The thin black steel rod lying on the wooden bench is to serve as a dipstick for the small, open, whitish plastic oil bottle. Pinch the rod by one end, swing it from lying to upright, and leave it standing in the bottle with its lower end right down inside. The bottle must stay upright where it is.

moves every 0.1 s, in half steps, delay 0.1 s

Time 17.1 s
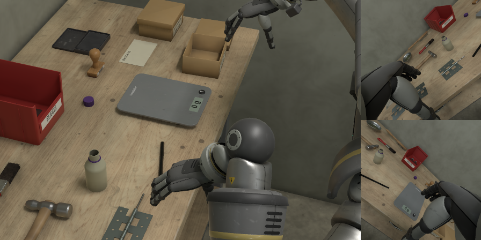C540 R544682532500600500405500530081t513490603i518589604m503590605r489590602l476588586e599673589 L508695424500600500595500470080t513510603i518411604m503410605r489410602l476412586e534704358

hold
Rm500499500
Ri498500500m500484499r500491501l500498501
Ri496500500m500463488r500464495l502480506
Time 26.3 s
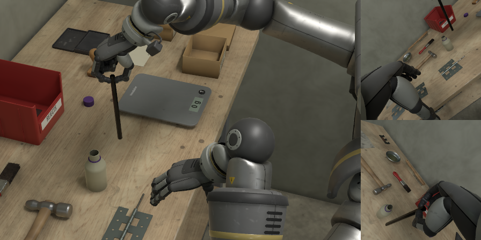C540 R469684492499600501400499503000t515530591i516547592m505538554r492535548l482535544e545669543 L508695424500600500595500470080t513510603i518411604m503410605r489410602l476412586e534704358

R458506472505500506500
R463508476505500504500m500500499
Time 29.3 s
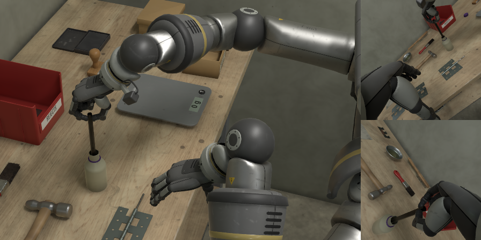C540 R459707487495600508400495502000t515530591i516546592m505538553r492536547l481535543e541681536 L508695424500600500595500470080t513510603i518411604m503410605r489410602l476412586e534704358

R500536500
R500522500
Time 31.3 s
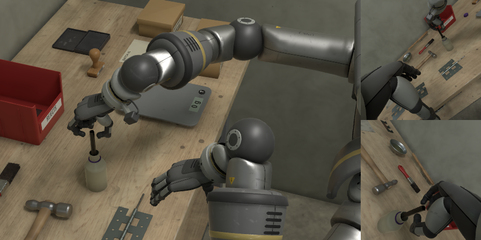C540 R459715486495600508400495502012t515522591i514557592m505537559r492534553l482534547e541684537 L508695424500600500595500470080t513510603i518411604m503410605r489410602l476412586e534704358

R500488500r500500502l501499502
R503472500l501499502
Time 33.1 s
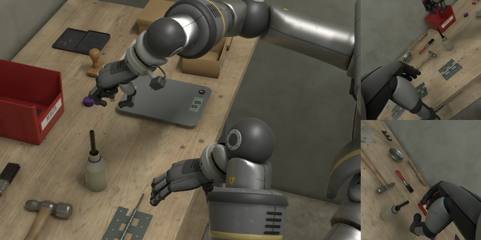C540 R471693486495600509400495502012t515522591i514557592m505536562r492534555l482533550e544673542 L508695424500600500595500470080t513510603i518411604m503410605r489410602l476412586e534704358

hold
hold
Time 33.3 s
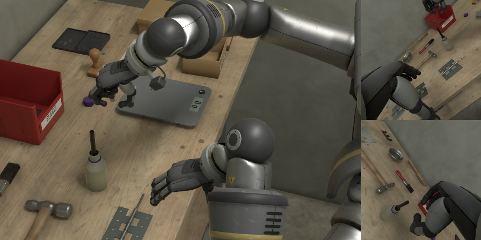C540 R471693486495600509400495502012t515522591i514557592m505536562r492534555l482533550e544673542 L508695424500600500595500470080t513510603i518411604m503410605r489410602l476412586e534704358

hold
hold
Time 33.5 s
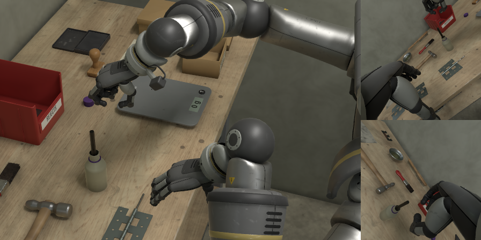C540 R471694486495600509400495502012t515522591i514557592m505536562r492534555l482533550e544673542 L508695424500600500595500470080t513510603i518411604m503410605r489410602l476412586e534704358

hold
hold
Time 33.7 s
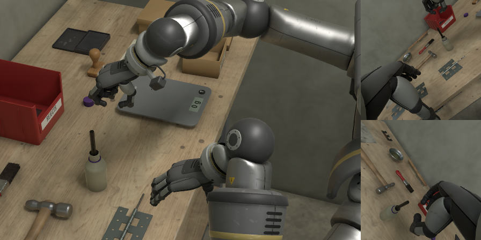C540 R471694486495600509400495502012t515522591i514557592m505536562r492534555l482533550e544673542 L508695424500600500595500470080t513510603i518411604m503410605r489410602l476412586e534704358

hold
hold
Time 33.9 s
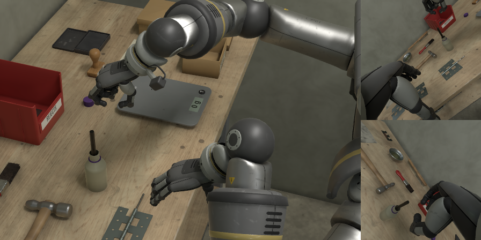C540 R471694486495600509400495502012t515522591i514557592m505536562r492534555l482533550e544673542 L508695424500600500595500470080t513510603i518411604m503410605r489410602l476412586e534704358

done
